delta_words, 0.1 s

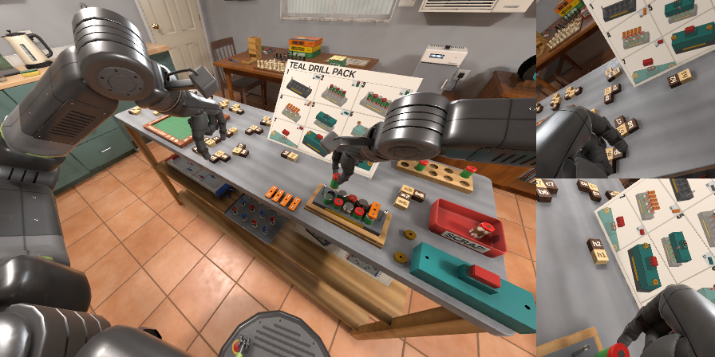R 167 334 319, 0 100 0, -8 0 100, 8, tips 15 30 124, 15 61 126, 7 45 63, -10 42 56, -22 42 51. L -134 246 345, 1 100 0, -31 0 -95, 39, tips 15 -9 124, 15 -84 125, 6 -43 74, -10 -40 66, -21 -39 60. Base. Head 18 40. Camera 416, -3 73 68, 100 4 0

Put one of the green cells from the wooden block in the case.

R down 6 near 1 close 8t502518494i503482494m500499501r500500500l501500500 L right 0 close 1t501499500i500500500m500500500r500500500l500500500 B500500500
